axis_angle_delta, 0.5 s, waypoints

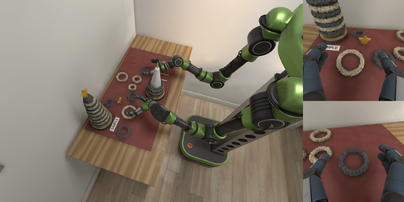R 698 -179 897, 88 -19 -44, -17 -98 10, 114, tips 0 -66 145, 12 65 146, -12 65 147. L 693 200 922, 88 9 -46, 6 -99 -9, 119, tips 0 69 146, 12 -68 147, -12 -68 147. Base. Camera 461 610 1771, 12 -49 -86, -96 -29 3

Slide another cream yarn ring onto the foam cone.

right position: 0.0 0.0 0.0; gripper: 11.4; thumb: 0.0 -0.1 0.1; index: 0.0 0.0 0.0; middle: 0.0 0.1 0.0
left position: 0.0 1.1 -2.4; rotation: 0.05 -1.00 0.02 1.0; thumb: 0.0 0.0 0.0; index: 0.0 0.0 0.0; middle: 0.0 0.0 0.0
base: 0.0 0.0 0.0
